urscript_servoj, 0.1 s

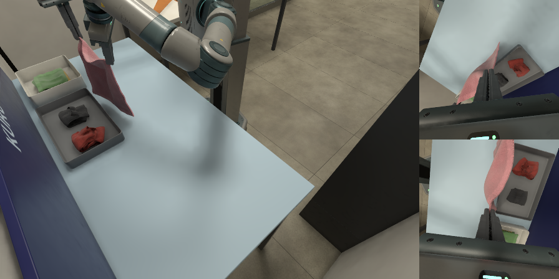R joints 109 6 -82 74 109 -99 -37, 607 71 306, -3 11 -99, 95 32 0, 3. L joints 106 60 -74 109 114 -98 -148, 531 295 309, 10 -29 -95, 42 88 -23, 2. Torso joints 614. Base. Camera 546 1077 765, -28 -55 -79, -89 45 0
servoj([1.8962, 0.1106, -1.4232, 1.2911, 1.9029, -1.7358, -0.6433]) # right
rq_move(250) # right
servoj([1.8584, 1.0462, -1.2992, 1.9019, 1.9870, -1.7023, -2.5844]) # left
rq_move(250) # left
set_torso([0.614])
set_base([0.000, 0.000, 0.0000])

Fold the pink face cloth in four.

servoj([1.8984, 0.1097, -1.4244, 1.2914, 1.9010, -1.7380, -0.6456]) # right
rq_move(251) # right
servoj([1.8511, 1.0467, -1.2959, 1.9001, 1.9873, -1.6995, -2.6173]) # left
set_base([0.000, 0.000, -0.0004])
